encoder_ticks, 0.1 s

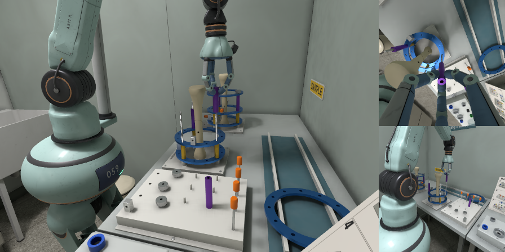R joints -12 13 100 -1 63 73, 450 97 242, -1 0 -100, 50 -87 0, 12, tips 0 -14 147, 12 7 147, -12 7 147. Torso joints 313. Base. Camera 560 -535 349, -29 90 -33, 96 29 -6
1906,2192,3184,2035,2768,2878,12,0,-14,147,12,7,147,-12,7,147,313,0,0,2048

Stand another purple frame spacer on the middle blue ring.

1908,2204,3193,2037,2752,2876,0,0,-11,146,8,5,146,-9,5,146,313,0,0,2048
